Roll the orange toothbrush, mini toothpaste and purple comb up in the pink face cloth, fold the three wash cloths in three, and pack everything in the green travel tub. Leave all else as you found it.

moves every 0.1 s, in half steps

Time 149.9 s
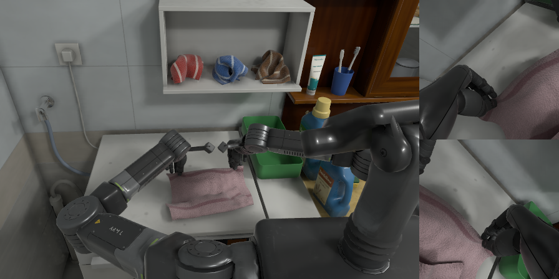C536 R528676462499600506467494594000t513539625i521550626m503551626r488547622l472549610e610623407 L481676453498600506511506401000t515461625i522447626m504449626r488453622l473451610e439639362

R508466471508500502500 L509466471508500502500
R509472467508500502500 L509470467510500503500
R511474464510500503500 L510476461510500503500
R512476460512500501500 L511478459510500503500
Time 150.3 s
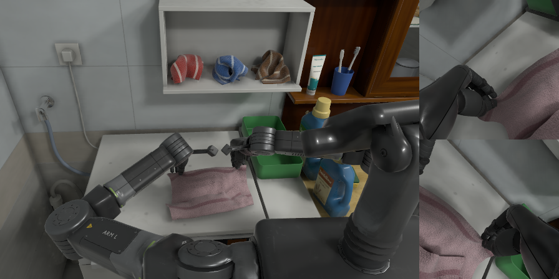C536 R529670455497599513467487593000t513539625i521550626m503551626r488547622l472549610e616619407 L482671446497599512511513401000t515460625i522447626m504449626r488453622l473451610e435637357

R511480457512500501500 L511480459512500503500
R511482457512500503500 L511480459512500503500
R511482459512500503500i499486494e519490499 L511482457512500503500e482488473
R512484460512500503500e515490500 L513484458512500503500
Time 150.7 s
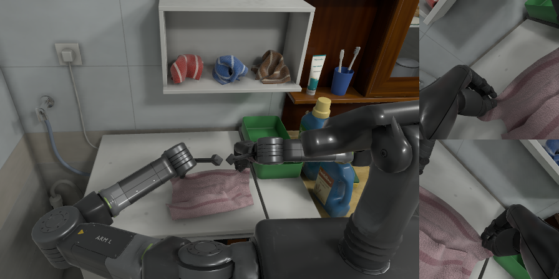C536 R531667447495597522467478592000t514539625i523550625m503551626r488547622l472549610e621618407 L484667438494598521511522403000t515460625i522446626m504449626r488453622l473451610e432635351

R511490457512500503500e513496499 L511488457514500504500
R511498457514500504500 L511498457514500504500
R511506457514500504500i495490495 L511506459514500504500
R511512457514500502500 L511514459514500504500
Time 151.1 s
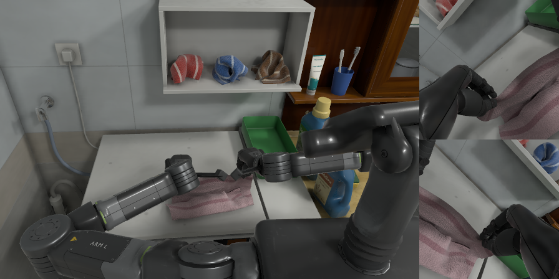C536 R533667439492595531468468589000t513540625i523548625m503551626r488547622l472549610e624619407 L486667430492595531510532406000t515460625i522446626m504449626r488453622l473451610e429635345

R511516457514500502500t504525490 L511516457514500504500
R511518459514500504500i497488495 L511516457514502502500
R510518461514500504500e498516499 L510518461514500504500
R510524463514500504500 L510522463514500504500
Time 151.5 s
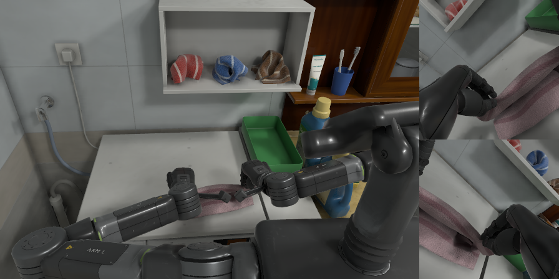C536 R535671431490591541469458585000t513542625i521548625m503552626r488547622l472549610e624623407 L488671422490591541509542410000t515460625i522446626m504449626r488453622l473451610e428636339

R509528467512500501500 L509528467512500503500
R508530469512500501500 L508530471512500503500
R507530473510500503500 L509530473510500503500
R506528477510500503500m502490495 L508528477510500503500
